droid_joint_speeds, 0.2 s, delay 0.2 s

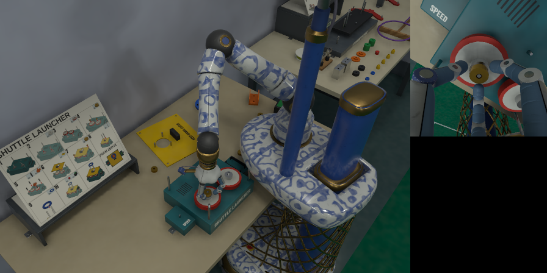R joints -35 53 59 124 -69 47 -151, 104 370 871, 0 0 -100, 37 -93 0, 37, tips 0 -26 147, 23 13 147, -23 13 146. Torso joints 584. Base. Camera -585 929 2022, 56 -44 -70, -62 -78 0

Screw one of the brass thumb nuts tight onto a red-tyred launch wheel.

[-0.01, -0.03, -0.03, 0.01, 0.03, -0.03, 0.19, 0.84, 0.000, 0.011, -0.001, -0.009, -0.003, 0.000, 0.010, -0.006, 0.000, 0.000, 0.000, 0.000, 0.00]
